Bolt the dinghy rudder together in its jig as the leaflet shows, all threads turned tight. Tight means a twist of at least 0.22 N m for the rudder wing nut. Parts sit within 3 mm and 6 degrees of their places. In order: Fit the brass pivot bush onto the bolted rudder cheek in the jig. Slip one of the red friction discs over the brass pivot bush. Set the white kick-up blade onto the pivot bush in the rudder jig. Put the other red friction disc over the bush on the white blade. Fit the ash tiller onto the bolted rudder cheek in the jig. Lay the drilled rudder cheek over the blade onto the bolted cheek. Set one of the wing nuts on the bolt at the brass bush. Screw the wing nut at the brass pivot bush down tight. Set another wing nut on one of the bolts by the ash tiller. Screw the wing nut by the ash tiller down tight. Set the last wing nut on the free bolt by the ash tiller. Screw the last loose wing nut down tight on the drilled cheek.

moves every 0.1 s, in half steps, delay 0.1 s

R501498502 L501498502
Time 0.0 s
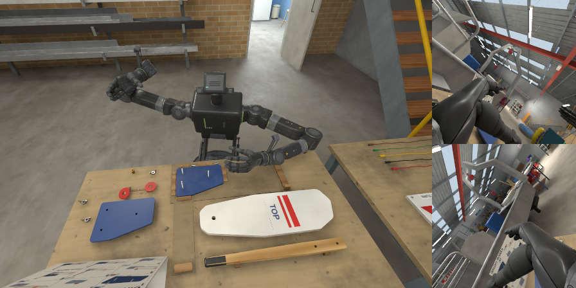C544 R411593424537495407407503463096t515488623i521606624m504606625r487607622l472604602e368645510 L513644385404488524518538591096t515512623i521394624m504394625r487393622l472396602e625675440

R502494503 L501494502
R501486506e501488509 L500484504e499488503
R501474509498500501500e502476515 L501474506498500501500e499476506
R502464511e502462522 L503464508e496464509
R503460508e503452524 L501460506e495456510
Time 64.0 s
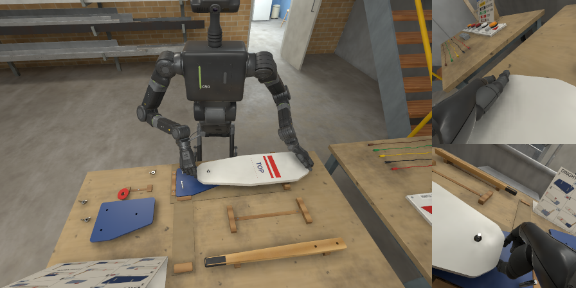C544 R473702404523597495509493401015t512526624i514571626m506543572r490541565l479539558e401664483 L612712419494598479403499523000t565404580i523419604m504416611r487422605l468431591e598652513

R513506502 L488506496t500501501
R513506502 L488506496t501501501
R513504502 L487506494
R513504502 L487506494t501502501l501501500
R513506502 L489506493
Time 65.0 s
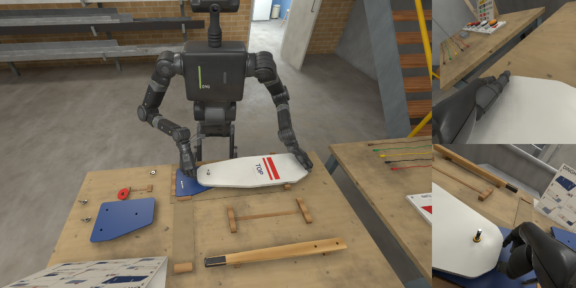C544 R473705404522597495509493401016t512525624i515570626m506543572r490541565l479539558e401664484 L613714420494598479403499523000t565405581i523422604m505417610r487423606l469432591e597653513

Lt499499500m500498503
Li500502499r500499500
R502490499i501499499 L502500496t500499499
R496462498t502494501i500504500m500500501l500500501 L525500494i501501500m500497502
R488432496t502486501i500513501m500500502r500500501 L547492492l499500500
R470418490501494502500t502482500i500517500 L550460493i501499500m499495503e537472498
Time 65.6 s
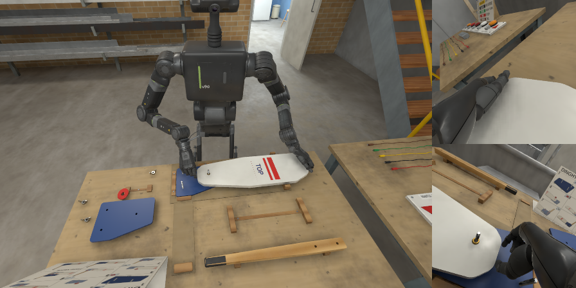C544 R472698404523597495509493401024t514520625i515575626m506543573r490541565l478539559e399663482 L617714419495598479403500523000t564404580i524422605m505417611r487422606l469431591e599652513

R450424484501486502500i500513500 L536422494m499496502e541462505
R421456476501476502500 L515396498i499498500m500501499e538460507
R397488470503470501500t500497500 L500386496500502500500i499498500m500502498e534464505
R385504466503468501500 L481392488498506501500e529470498
R386502465503468501500 L464406480498512504500i500499500e525480491
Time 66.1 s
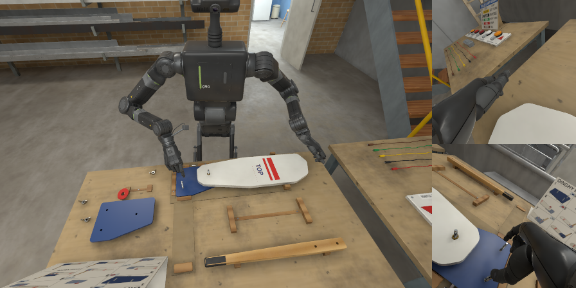C544 R452689398521598501530494405044t515506625i515587626m506543574r490541566l478539559e377643476 L621690418494597478403500525000t564404580i523420604m505416611r487422606l468431591e608643513

R386502465503468501500 L446430470493524507500e520484490
R386504465503468501500 L434450461489534509500e518486491
R387504466501470502500 L428462456487536510500e517490485
R387504466501470502500 L424464450489538512500
R390504467501468502500 L426466445489538512500
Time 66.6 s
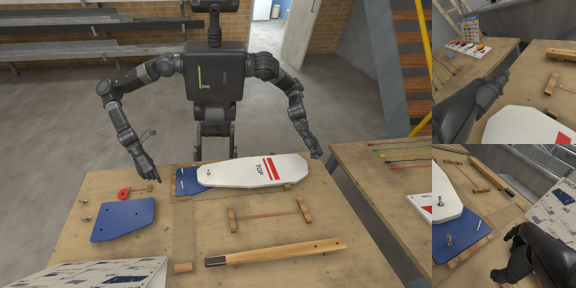C544 R422690390518598508555497416044t515506625i515587626m506543574r490541566l478539559e366622471 L603676408480594473414496550000t564404580i523420604m505416611r487422606l468431591e613640509

R392504466501466502500 L427466439487538510500
R393508468501466502500 L425464440486536511500
R396516468501468502500 L422464447487536513500e524492452
R405530472501478502500 L419466454487538513500e523488453
R419544475 L417466457487538513500
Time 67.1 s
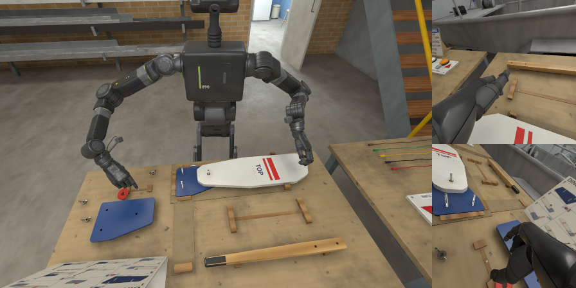C544 R395693382515598513575497434044t515506625i515587626m506543574r490541566l478539559e369628463 L583667394462589473436496576000t564404580i523420604m505416611r487422606l468431591e619639497

R435548482 L418466464487536510500
R452542487 L425470471489532509500
R474524493 L437474478489528509500
L452480483492522510500
R500500500 L475488490
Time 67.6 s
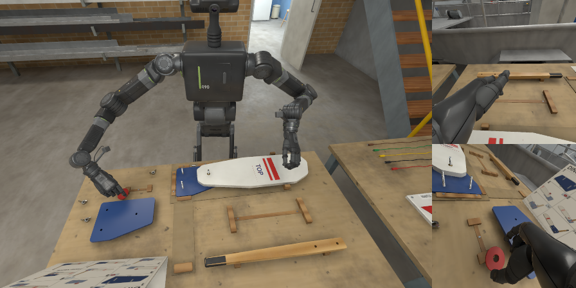C544 R384702379514598513576498435044t515506625i515587626m506543574r490541566l478539559e374633457 L564659387449583477459500591000t564404580i523420604m505416611r487422606l468431591e622638485

L493496497
L500500500500500500500
hold
L502500499
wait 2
R502498499 L503500498
R502498496 L503502498
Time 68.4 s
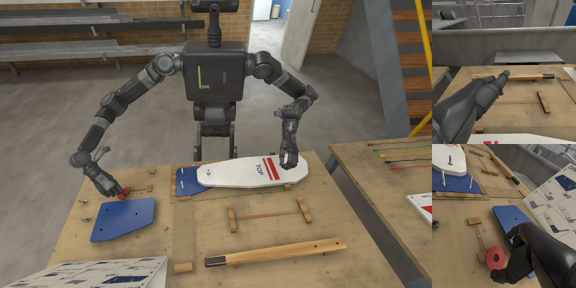C544 R384702379514598513575498434044t515506625i515587626m506543574r490541566l478539559e374633457 L563659387448582477460500592000t564404580i523420604m505416611r487422606l468431591e622638485

hold
R502498499
hold
R500498500
R499510503500502500500
R497528507499504498500
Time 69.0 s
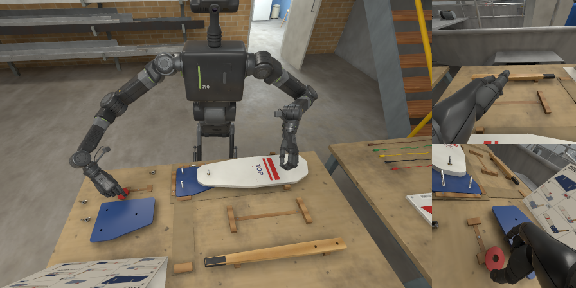C544 R384702379514598513575498434044t515506625i515587626m506543574r490541566l478539559e374633457 L563659387448582477460500592000t564404580i523420604m505416611r487422606l468431591e622638485

R495540508497504499500
R496540505
R500528500
hold
hold
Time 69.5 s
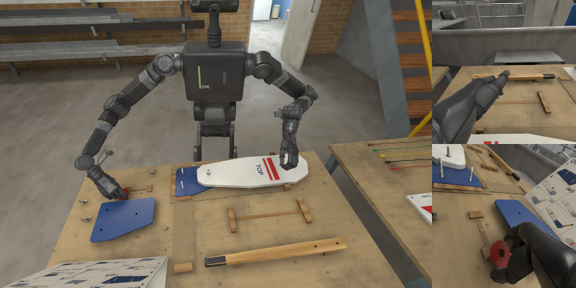C544 R383710380515598512574497433044t515506625i515587626m506543574r490541566l478539559e377637456 L563659387448582477460500592000t564404580i523420604m505416611r487422606l468431591e622638485

hold
Rt500505500i500497500
Rt500510500i500491500
Rt500511500i500490500
Rt500510500i500490500
Rt500500499i501499500
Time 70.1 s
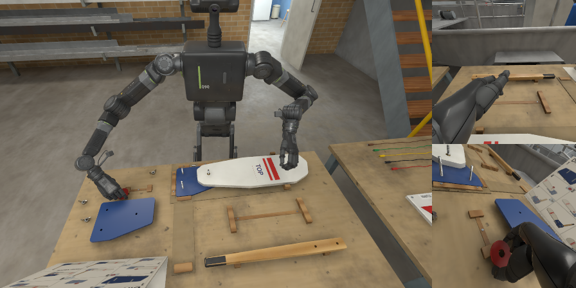C544 R383710380514598512574497433034t515513625i515581626m506543574r490541566l478539559e377637456 L563659387448582477460500592000t564404580i523420604m505416611r487422606l468431591e622638485

Rt500504499i501495499m500500498r500500498l501500499
Ri501494499m500500497r500500497l501500497
Rt500508500i500492499m500500497
Rm500500497r500500497
Rt501508500m500500497r500500497l500500498
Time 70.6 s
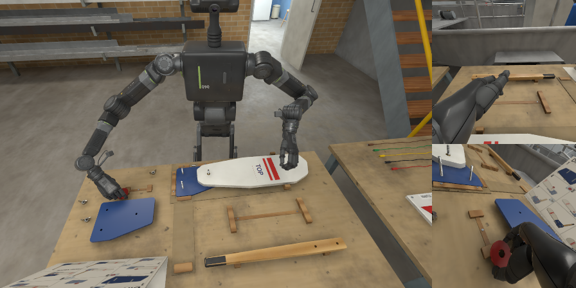C544 R383710380514598512574497433034t515512624i515580625m506543571r490541563l479539557e377637456 L563659387448582477460500592000t564404580i523420604m505416611r487422606l468431591e622638485

Rm500500497l500500498
Rm500500497r500500497l500500498
R503486501
R506464501t500508499m500500497r500501498l500501498
R518442503501504502500
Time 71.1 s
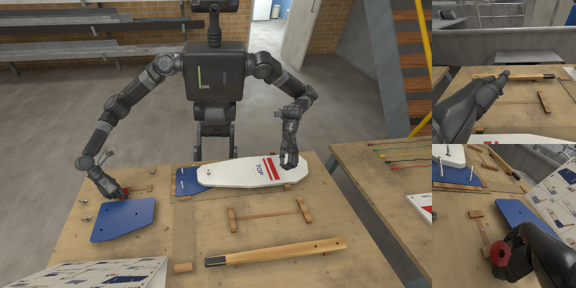C544 R384709380514598512574497433034t515513625i515580625m506543567r490541559l479540554e375635458 L563659387448582477460500592000t564404580i523420604m505416611r487422606l468431591e622638485

R546430509499506503500
R571428515498508504500m500501499r499501499l500501499
R585432520498510504500
R594444522497512507500
R601462522497514507500
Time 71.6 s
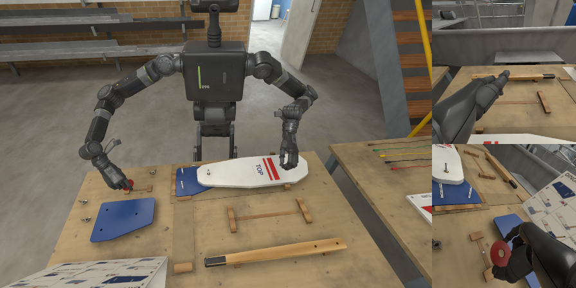C544 R399692383511599510569499428034t515513624i515580625m506544564r490542557l478541552e367624469 L563659387448582477460500592000t564404580i523420604m505416611r487422606l468431591e622638485

R607478525496516505500
R610492526496516505500
R613496526495514508500
R612498525497514507500
R611498523496516505500
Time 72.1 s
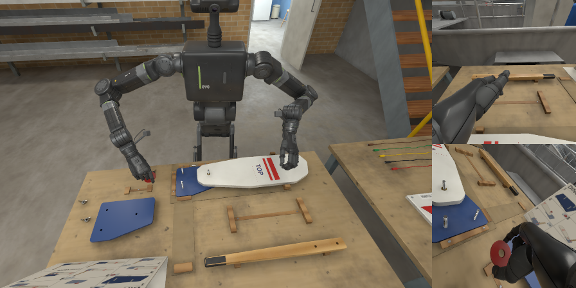C544 R426688390505600505560501420034t515513624i515580625m506544564r490542557l478541552e367625470 L563659387448582477460500592000t564404580i523420604m505416611r487422606l468431591e622638485

R611500523495516508500
R609500524495516508500
R609500524495516508500
R606500523495516508500
R608498522495514508500
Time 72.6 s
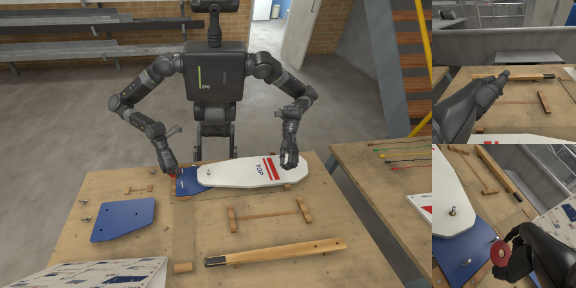C544 R454688397500600501548501412034t515513624i515580625m506544564r490542557l478541552e383648465 L563659387448582477460500592000t564404580i523420604m505416611r487422606l468431591e622638485

R608498522495514508500
R609498524496514509500e613574465
R602500524496514509500e613560470
R593502520495514508500e608548477
R571510515496512505500e582532489
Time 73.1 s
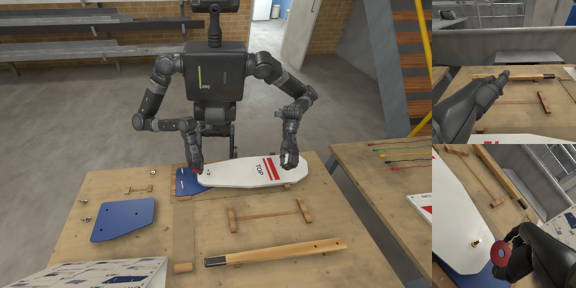C544 R482688403492600498536501407034t515513624i515580625m506544564r490542557l478541552e410665458 L564659387448582477460500592000t564404580i523420604m505416611r487422606l468431591e622638485

R544526510498506504500
R517528504
R503518501
hold
hold
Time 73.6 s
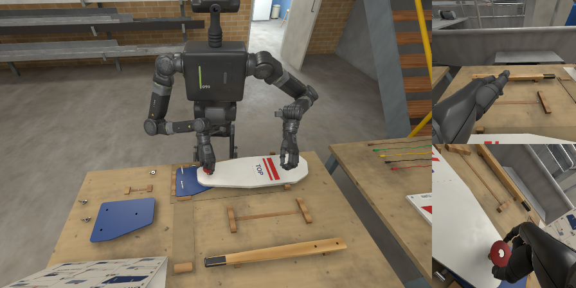C544 R490693405490599496532500405034t515513624i515580625m506544564r490542557l478541552e416668458 L563659387448582477460500592000t564404580i523420604m505416611r487422606l468431591e622639485

hold
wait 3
R496498498
Rt499508500
R497500499
hold
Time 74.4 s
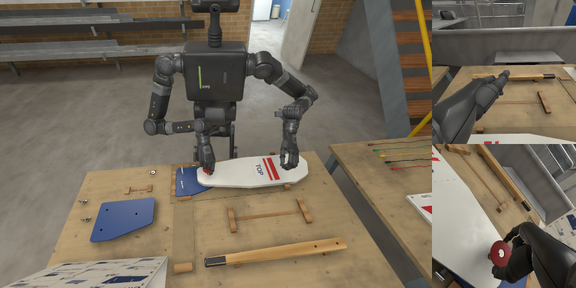C544 R490693405490599496532500405034t515513624i515580625m506544564r490542557l478541552e416668458 L564659387448582477460500592000t564404580i523420604m505416611r487422606l468431591e622639485

hold
R497502499
R498506501
R498510501
R500512500
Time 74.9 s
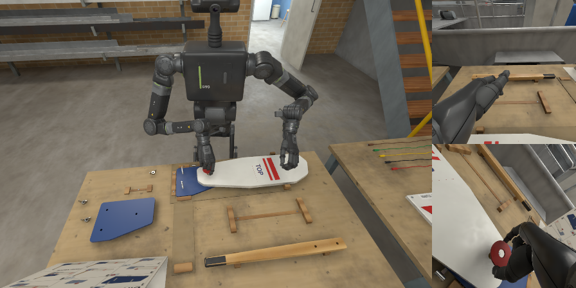C544 R490694405490599496532500405034t514513625i515580625m506544564r490542557l478541552e416668459 L564659387448582477460500592000t564404580i523420604m505416611r487422606l468431591e622639485

R499512498
R499510498
R497510499
R497510499
R497510499
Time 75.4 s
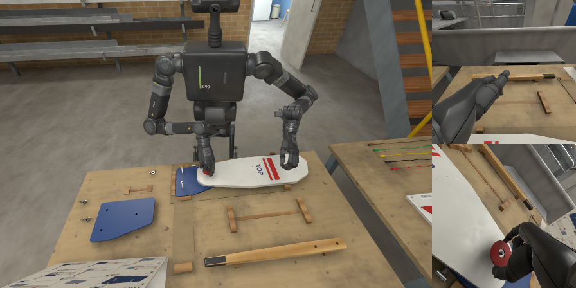C544 R490697405490599496532500405034t514513625i515580625m506544564r490542557l478541552e416668460 L564659387448582477460500592000t564404580i523420604m505416611r487422606l468431591e622639485

R499510498
R499510498
R499510498
R499510498
R499510498
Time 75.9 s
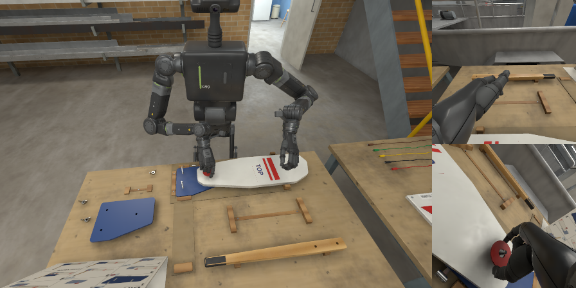C544 R490700405490599496532500405034t514513625i515580625m506544564r490542557l478541552e415668461 L564659387448582477460500592000t564404580i523420604m505416611r487422606l468431591e622639485

R497510499
R498510501
hold
R499502498
R499500498t502508499
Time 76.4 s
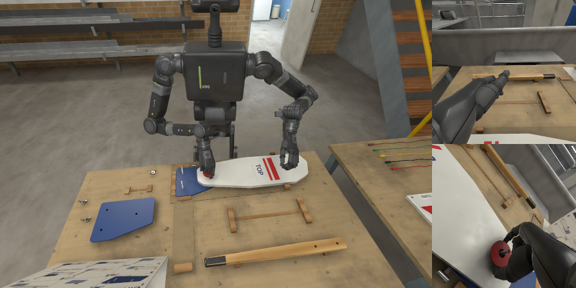C544 R490702405490599496532500405034t514513625i515580625m506544564r490542557l478541552e415668462 L564659387448582477460500592000t564404580i523420604m505416611r487422606l468431591e622638485

hold
hold
hold
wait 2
Rt500504500i501495500
R496500498t500501500i500499500
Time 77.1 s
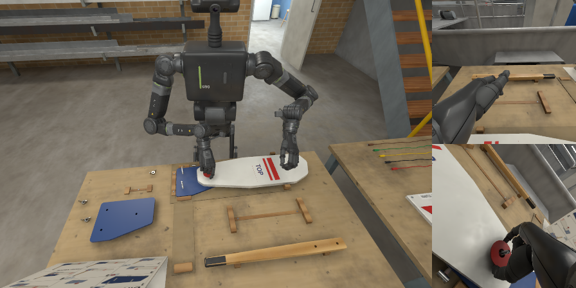C544 R490702405490599496532500405034t515513624i515581625m506544564r490542557l478541552e415668462 L564659387448582477460500592000t564404580i523420604m505416611r487422606l468431591e622639485

Rt500499500i500501500
Rt500499500i500502500
Rt500498500i500502500
Rt500497500i500503500
Rt500492500i500507500m500500503r500500502l500500502
Rt500490500i500509500m500500506r500499504l500500503
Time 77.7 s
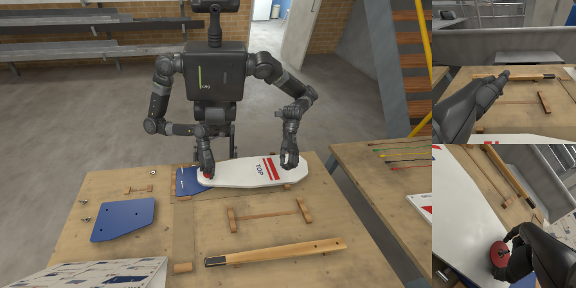C544 R490702405490599496532500405039t515510624i515584625m506544564r490542557l478541552e415668462 L564659387448582477460500592000t564404580i523420604m505416611r487422606l468431591e622639485

Rt500493500i500505500m500499507l501498505
Rt500498500m500500506l500499503
Rt500501500m500500504r500500502
Rr500500502l500500502
R499486498
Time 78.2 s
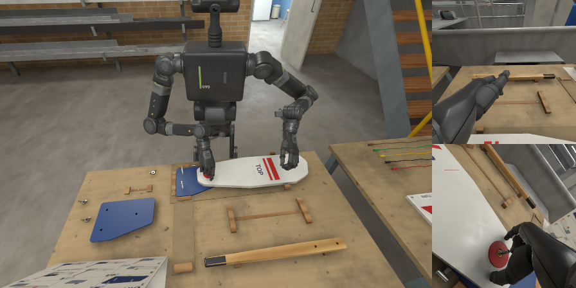C544 R490702405490599496532500405049t515502625i514591625m506544573r490541562l478540557e415668462 L564659387448582477460500592000t564404580i523420604m505416611r487422606l468431591e622639485

R499458498m500500501r500500502
R499432498r500500502l501500501
R499420498
R499430498
R499460498r500499501l500499501
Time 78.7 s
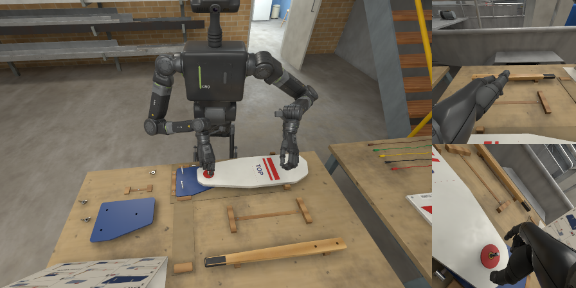C544 R490688405490599496532500405049t515503625i514591625m506544574r490541565l479540559e418668457 L564659387448582477460500592000t564404580i523420604m505416611r487422606l468431591e622638485

R497488499
hold
R497500499
B500501502
B502504511
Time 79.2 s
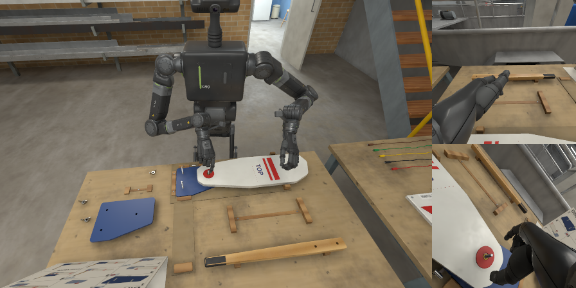C544 R490685405490599496532500405049t515503625i514591625m506544574r490540566l478539560e419668456 L564659387448582477460500592000t564404580i523420604m505416611r487422606l468431591e622639485

B504508525
B505513541
B506518554
B508522564
B509523570
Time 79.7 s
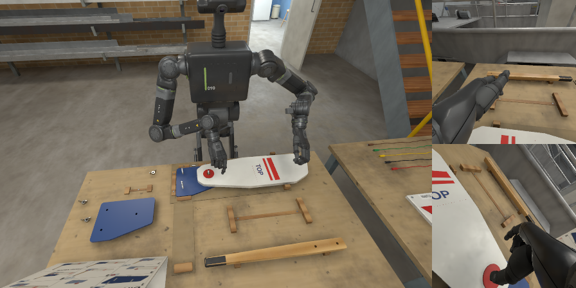C544 R509685402491599495547500412049t515503625i514591625m506544574r490540566l478539560e431668441 L585659396452582469446500584000t564404580i523420604m505416611r487422606l468431591e627638501

B509525574
B509525574
B509523571
B508521565
B507519556
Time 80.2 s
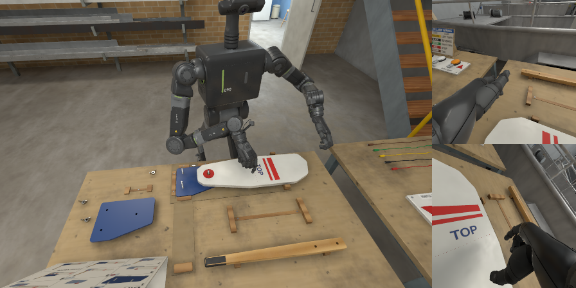C544 R542685403492599493568500426049t515503625i514591625m506544574r490540566l478539560e456668422 L617660417461582458427500568000t564404580i523420604m505416611r487422606l468431591e630638530

B506514543
B504509528
B501504513
hold
hold
